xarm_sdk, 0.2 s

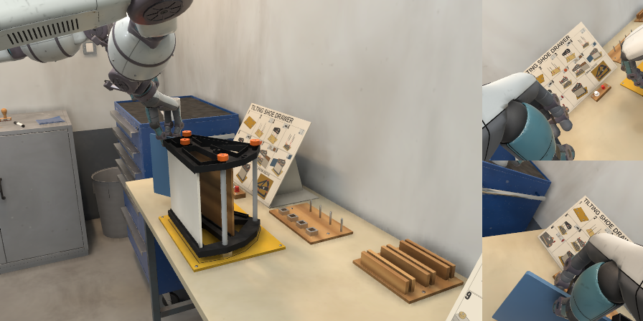R 644 252 229, 9 1 -100, 87 49 8, 0, tips 21 47 153, 34 68 154, 8 69 154. L 620 476 336, 0 0 -100, -97 26 0, 20, tips 21 -38 153, 34 -78 155, 9 -78 154. Base. Camera 330 -981 547, 40 87 -30, 91 -42 -1
right.set_servo_cartesian([643.9, 251.9, 228.9, 175.6, 2.1, 119.3])
right.set_gripper_position(3)
right.move_thumb(21.3, 47.5, 153.1)
right.move_index(34.1, 67.6, 154.5)
right.move_middle(8.5, 69.1, 154.0)
left.set_servo_cartesian([619.7, 476.3, 336.3, -179.9, 0.0, -104.8])
left.set_gripper_position(145)
left.move_thumb(21.3, -37.6, 153.0)
left.move_index(33.8, -78.1, 155.1)
left.move_middle(8.8, -78.3, 154.4)
base.move(0.0, 0.0, 0.0)

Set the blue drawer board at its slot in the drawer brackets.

right.set_servo_cartesian([647.0, 246.2, 228.9, 175.9, 2.8, 119.3])
right.move_thumb(23.7, 67.9, 145.6)
right.move_index(31.6, 57.3, 150.5)
right.move_middle(7.8, 60.2, 149.2)
left.set_servo_cartesian([619.5, 476.3, 336.3, -179.9, 0.0, -104.8])
left.set_gripper_position(146)
left.move_thumb(21.3, -38.0, 153.6)
left.move_middle(8.8, -78.6, 154.5)
